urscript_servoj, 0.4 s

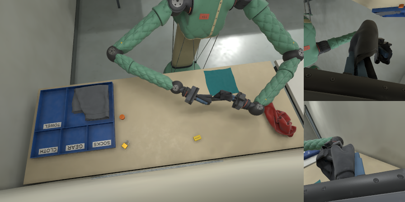R joints 54 63 -67 121 -161 3 -127, 758 -157 289, 61 79 -4, 79 -61 -1, 4. L joints 68 36 -79 90 -18 75 -103, 710 -7 258, -61 -79 -1, 78 -60 17, 4. Torso joints 718. Base. Camera 1086 -523 1237, -37 3 -93, 13 99 -2
servoj([0.9471, 1.0947, -1.1724, 2.1048, -2.8155, 0.0448, -2.2188]) # right
rq_move(246) # right
servoj([1.1800, 0.6337, -1.3776, 1.5741, -0.3117, 1.3110, -1.7964]) # left
rq_move(246) # left
set_torso([0.718])
set_base([0.000, 0.000, 0.0000])

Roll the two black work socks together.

rq_move(255) # right
servoj([1.1780, 0.6278, -1.3776, 1.5660, -0.3147, 1.3093, -1.7989]) # left
rq_move(255) # left
set_base([0.000, 0.000, -0.0006])
